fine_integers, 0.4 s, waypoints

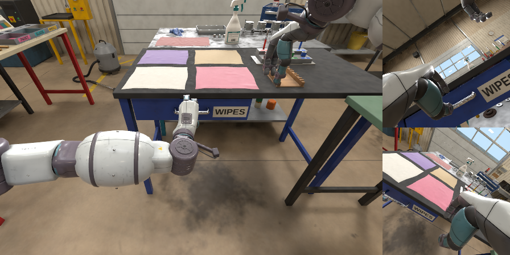R 819 -267 995, 0 1 -100, 100 -1 0, 50, tips 21 23 153, 30 93 155, 6 94 155. L 842 1 823, 83 -1 -56, -56 0 -83, 32, tips 21 -32 153, 29 -84 154, 6 -85 154. Base. Head 0 40. Camera 264 0 1235, 77 0 -64, 0 -100 0
81923,-26710,99525,-22241,-22110,-56,4968,2110,2333,15293,3006,9329,15460,579,9354,15453,84211,119,82255,-16344,16410,-8800,3205,2149,-3180,15330,2947,-8396,15441,594,-8455,15416,0,0,0,3,6989

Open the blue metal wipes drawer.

81917,-26743,99488,-22240,-22107,-55,4956,2122,2381,15294,3003,9252,15457,581,9277,15449,90915,137,77705,-16229,16372,-8769,3269,2154,-3141,15320,2947,-8474,15455,598,-8488,15439,8,-6,1,-17,6990
